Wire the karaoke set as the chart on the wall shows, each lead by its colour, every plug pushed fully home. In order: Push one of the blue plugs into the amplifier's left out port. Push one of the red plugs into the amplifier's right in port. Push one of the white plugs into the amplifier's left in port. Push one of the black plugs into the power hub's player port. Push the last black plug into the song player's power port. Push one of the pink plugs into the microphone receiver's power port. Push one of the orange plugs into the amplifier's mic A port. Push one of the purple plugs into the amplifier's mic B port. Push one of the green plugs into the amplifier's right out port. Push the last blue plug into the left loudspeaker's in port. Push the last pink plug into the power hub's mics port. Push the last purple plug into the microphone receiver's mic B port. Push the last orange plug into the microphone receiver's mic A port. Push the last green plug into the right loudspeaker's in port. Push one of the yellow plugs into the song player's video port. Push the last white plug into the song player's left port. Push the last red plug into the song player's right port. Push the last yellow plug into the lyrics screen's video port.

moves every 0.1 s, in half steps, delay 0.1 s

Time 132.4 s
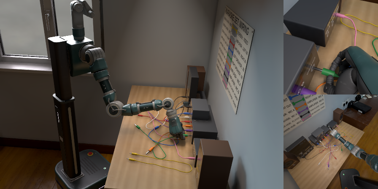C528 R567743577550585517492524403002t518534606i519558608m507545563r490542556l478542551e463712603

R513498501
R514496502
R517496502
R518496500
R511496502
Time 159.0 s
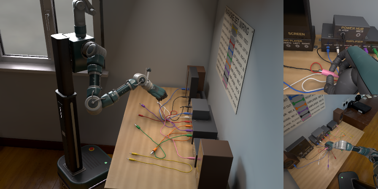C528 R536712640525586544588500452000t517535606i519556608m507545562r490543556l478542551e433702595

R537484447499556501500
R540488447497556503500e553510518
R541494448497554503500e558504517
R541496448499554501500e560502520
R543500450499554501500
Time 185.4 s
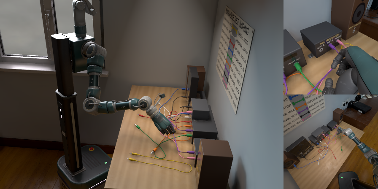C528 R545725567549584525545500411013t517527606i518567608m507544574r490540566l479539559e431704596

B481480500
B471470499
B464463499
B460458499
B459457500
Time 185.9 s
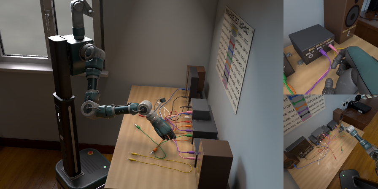C528 R544726548549584525545500411013t517527606i518567608m507544574r490540566l479539559e429704575

B462460500
B467465499
B474473499
B483482500
hold
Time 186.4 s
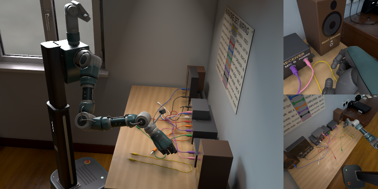C528 R542726522549584525545500411013t517527606i518567608m507544574r490540566l479539559e428704551

hold
hold
hold
hold
hold
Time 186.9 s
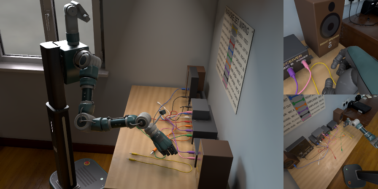C528 R543725522549584524545500411013t517527606i518567608m507544574r490540566l479539559e428704552

hold
hold
hold
hold
R495500509500482500500
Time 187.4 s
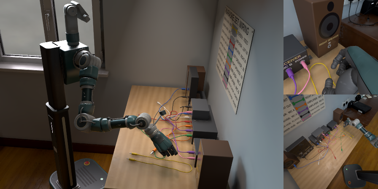C528 R543725522549584525545500411013t517527606i518567608m507544574r490540566l479539559e428704551

R490500518499462501500
R487500521499450501500
R487500523500446500500
R488500522500444500500
R491500522500444500500
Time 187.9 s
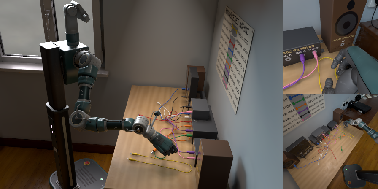C528 R539726527534584542578500437013t517527606i518567608m507544574r490540566l479539559e423694543

R491502522500444500500
R491502522499444499500
R491502522499444499500
R491502522500444500500
R491504522500444500500
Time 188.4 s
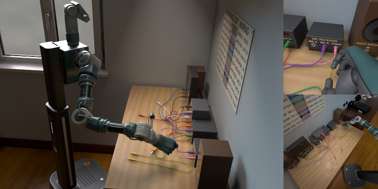C528 R536727532509584553598500482013t517527606i518567608m507544574r490540566l479539559e430690539

R491504522497444500500
R491504522497444500500
R493504520499444499500
R493504520500444500500
R493504520499444501500
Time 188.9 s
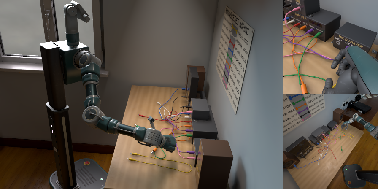C528 R533729537483585550595500533013t517527606i518567608m507544574r490540566l479539559e446685539

R493506520497444500500
R493506520499444499500
R493506520499444499500
R493504520499444499500
R491506519499446499500
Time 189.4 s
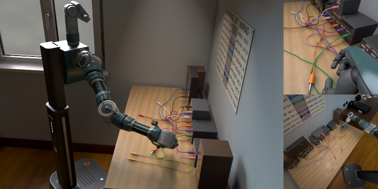C528 R530731541461585535566499575013t517527606i518567608m507544574r490540566l479539559e464678542

R491506519499446499500
R490506518497444500500
R490504518497444500500
R488506519500446500500
R487506521500446500500
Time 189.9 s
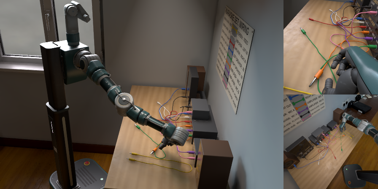C528 R529733544450586512523500597013t517527606i518567608m507544574r490540566l479539559e483672553

R488504519499452499500
R488502516499458499500e530486527
R488504513500462500500e524484521
R486504512499456499500e521486513
R485510516499446499500e512494511
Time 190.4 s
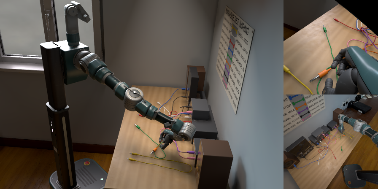C528 R528735546450586492484500599013t517527606i518567608m507544574r490540566l479539559e491669559

R484510518500444500500e505498507
R485512516500444500500
R486512512501444499500
R488514511501444499500
R489516509500446500500
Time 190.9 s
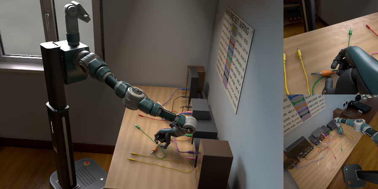C528 R526739548461586469437499578013t517527606i518567608m507544574r490540566l479539559e490668558

R490516508499448499500
R492514506501456499500
R493510505501468499500
R494506503500484500500
R494500500
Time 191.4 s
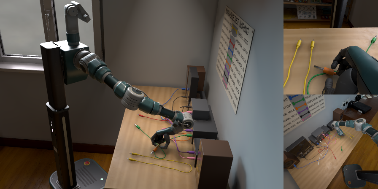C528 R526743549474587457415500552013t517527606i518567608m507544574r490540566l479539559e489668557

hold
hold
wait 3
R494496500
hold
R494496500
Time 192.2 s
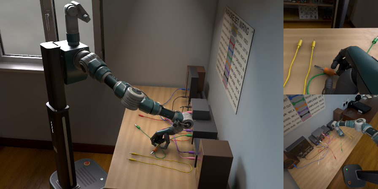C528 R526742549473586457415499552013t517527606i518567608m507544574r490540566l479539559e489668557

hold
hold
R486510506
R478522510500502500500
R479526508500504500500
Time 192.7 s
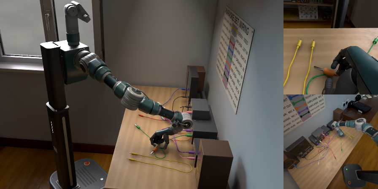C528 R524745550473586458415499553013t517527606i518567608m507544574r490540566l479539559e488668556

R489522503
R494520503
R496516502
R497508500
R497502500
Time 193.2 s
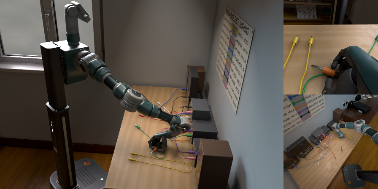C528 R523749550472587458416499554013t517527606i518567608m507544574r490540566l479539559e488671558

hold
Rl500501501
hold
Rt500504500i500496500
Rt500505500i500495500
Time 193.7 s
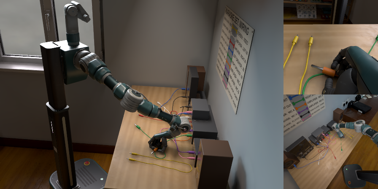C528 R523750550473587458416499554011t517528606i518566608m507544574r490540566l479539560e488671558

Ri500495500
Ri500495500
Rt500501500i501495500
Rt500502500i501495500
Rt501504498i501494497l500500499
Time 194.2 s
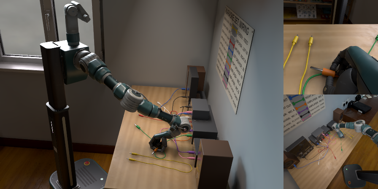C528 R523750550473587458416499554004t517532607i518559609m507544574r490540566l479539560e488671558

Rt502513493i503486491m500500497r500500497l500500498
Rt503521488i504480486l501500497
Rm500500497r500500497
Ri504481487m500500497r500500497l501501498
Rt502521488m500500497r500500497l500500498
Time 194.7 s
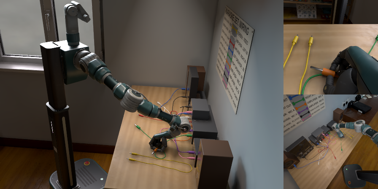C528 R523750550473587458416499554001t518534606i519557607m507544570r490540562l479540556e488671558

Rm500500497r500500497l500500498
Ri504480487m500500497r500500497l500500498
hold
Rt503521487m500500497r500501497l500501498
hold
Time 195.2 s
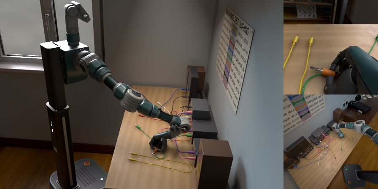C528 R523750550473587458416499554001t517534606i519557608m507544565r490541558l479541553e488671558

hold
Rm500501498r500501499l500501498
Re493516505
hold
Rr499501499e492522506
R496496499e492522506
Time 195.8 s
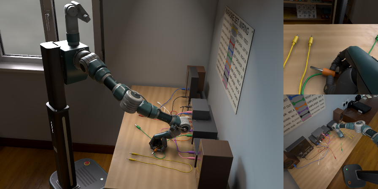C528 R523750550473587458416499554002t517534606i519557608m507545562r490542556l478542551e487674558

R494488500
R496474502499502499500
R500452500499518499500
R501434499500534500500
R501436499500548500500
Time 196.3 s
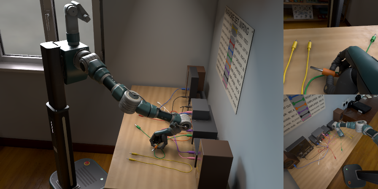C528 R523741550468586461423500564002t517534606i519557608m507545562r490542556l478542551e486670555

R501450499500554500500
R503462500500556500500
R503466500501556499500e499484489
R504470498501556499500e494482486
R504474498500554500500e491482486
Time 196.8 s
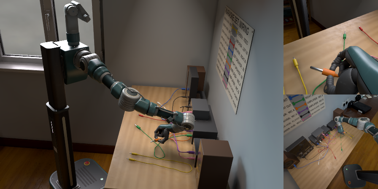C528 R525731551454587481463500593002t517534606i519557608m507545562r490542556l478542551e484665551

R503478500500554500500
R503478500500554500500
R501480501501554499500
R501484501501554499500e462496468
R501486501500554500500
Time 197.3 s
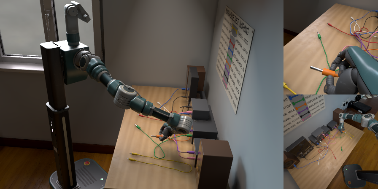C528 R528726551450587505511500599002t517534606i519557608m507545562r490542556l478542551e478659543

R501488501500556500500
R504486501500556500500
R504488498501556499500e435532474
R506490500501554499500e437540481
R507492501501554499500e436548488
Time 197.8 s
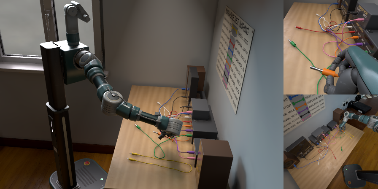C528 R530724552459587529558500582002t517534606i519557608m507545562r490542556l478542551e461666535

R509494502500556500500e435554495
R507496501500556500500e435548498
R507496501500556500500
R510498501500556500500e444542506
R510500501500556500500
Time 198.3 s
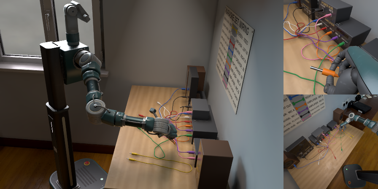C528 R533723552478587545590500543002t517534606i519557608m507545562r490542556l478542551e443677534

R511500502501556499500e450538511
R510500501500554500500e453536514
R511502502500556500500
R511504502500556500500e461522511
R511506502500556500500e467532519
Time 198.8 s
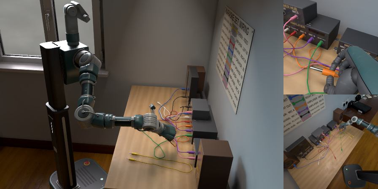C528 R537724552503587550600500494002t517534606i519557608m507545562r490542556l478542551e430685536

R513506504500556500500e477536522
R514508505500556500500
R514510505500554500500
R516510503500556500500
R517512502500556500500
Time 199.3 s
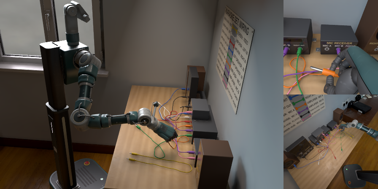C528 R542726552526587543585500447002t517534606i519557608m507545562r490542556l478542551e425694543

R517512502500556500500
R517514502500556500500
R519516503500556500500
R521518503499556501500
R521522503499556501500
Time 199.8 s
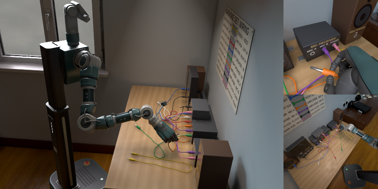C528 R548730552544586525549501413002t517534606i519557608m507545562r490542556l478542551e433709557

R523524502499556501500
R524526500499556501500e565528559
R528532501499556501500e571518559
R533538503499554501500e575512560
R534540501500538500500e563504546
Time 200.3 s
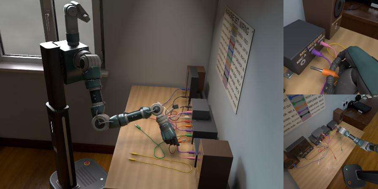C528 R555738552550587501501500400002t517534606i519557608m507545562r490542556l478542551e450716573

R531536498500518500500
R518522498
R506508500
R497498500499500499500
hold
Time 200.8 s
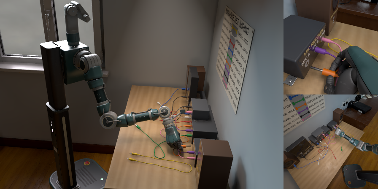C528 R560743551550587496493500400002t517534606i519557608m507545562r490542556l478542551e455716577

hold
hold
hold
R499500499
R500500500
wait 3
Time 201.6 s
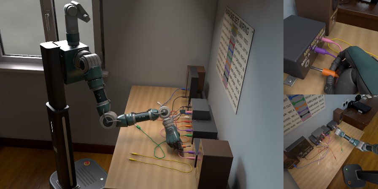C528 R560744551550587496493500400002t517534606i519557608m507545562r490542556l478542551e455716577

R503498497500508500500
R508498494500512500500
R511496497500510500500
R507498498
R506496500
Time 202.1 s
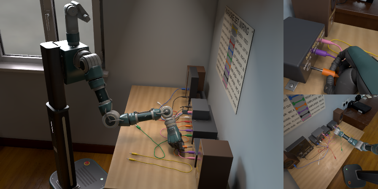C528 R563743550549587493486500401002t517534606i519557608m507545562r490542556l478542551e459715579

R506496500
R507494501
R507494501
hold
hold
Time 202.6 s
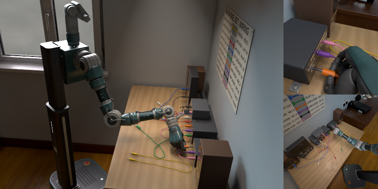C528 R565743550549587493486500401002t517534606i518557608m507545562r490542556l478542551e461714579

hold
hold
R503496500
R508496500
R514494499
R514494499
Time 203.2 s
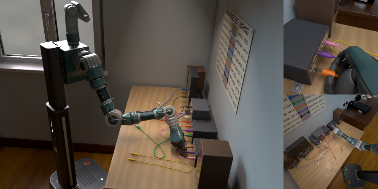C528 R566743550549587493486500401002t516534606i518557608m507545562r490542556l478542551e463713580

R514496499
R514496499
R511494502
R511496502500498497500
R512496505500498494500
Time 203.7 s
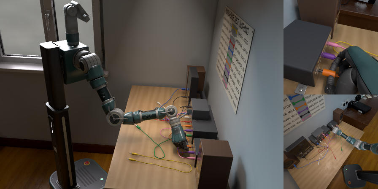C528 R568742550549587493486500401001t516535606i518557608m507545562r490542556l478542551e465712580

R513496506
R516496503498500493500
R521494500498500490500
R524496500498498490500
R521494500498498490500
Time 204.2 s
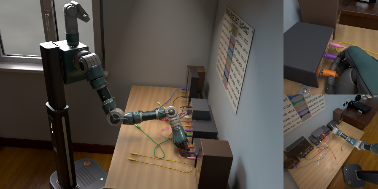C528 R571742550554584492486500401001t515535606i518558608m507545562r490542556l478542551e465712581

hold
hold
hold
R504496501t505518489i504481488m500500501r500500501l500500501
R496498499t504509497i502492494m500499505r500500503l500500503
R496498499t503498501i500504499m500498508r500498508l500499505
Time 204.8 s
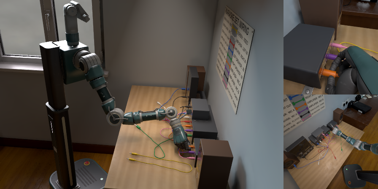C528 R571742549556582492486500401002t515534606i518557608m507545563r490542556l478542551e464713581

R496496502t502493501i499509500m500500506r500499505l501498504
R490486502t501492501i498509500m499500506r500499503l500499503
R478472507500496500500t500494500m499500505r500500503e484502485
R456454516500478500500t500498499i500502500l500500502e450508466
R438444527500458500500t500500499e421510450
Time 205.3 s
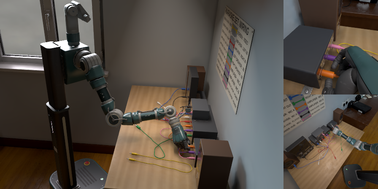C528 R569738551557582494489500401014t517526607i517568608m506543574r490541564l478540556e459714577

R428450535501446501500t500501500i500499500r500500502e406504443
R431460540500442503500l501500501e409494442
R434472543499442501500e411486444
R436478547499442501500e412478445
R435482549499442501500l500499501e415470445
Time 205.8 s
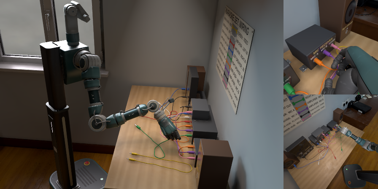C528 R551728561552583520536499407013t518527607i517567608m506543574r490541566l479540558e435713563

R435486549499442501500e421462445
R435492549500442503500e426454444
R436494550501442501500e433444445
R438496551500440500500
R439502553499440501500
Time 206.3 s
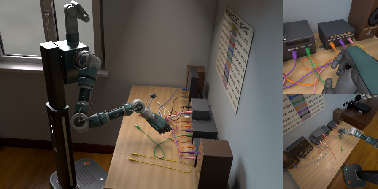C528 R533725574534584542578500437013t518527607i517567608m506543574r490541566l478539559e416700549

R440504551499442501500e465436452
R443506551499442501500e471454469
R443510551500442500500e477476487
R443512551500442500500e484494499
R445516550497442500500e490506508
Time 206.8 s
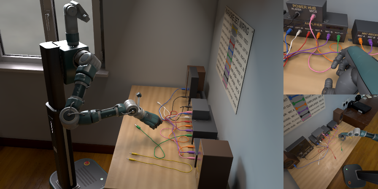C528 R517727588508585552599500485013t518527607i517567608m506543574r490541566l478539559e409691543

R447520549497442500500e501514511
R452526548500442500500e511508502
R453528546500442500500e521498492
R456534543497442500500
R462540539497446500500
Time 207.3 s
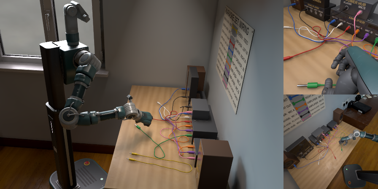C528 R502733599482586548593500536013t518527607i517567608m506543574r490541566l478539559e411691542

R473546530499460499500
R483544519500476500500
R491526510
R497508503
hold
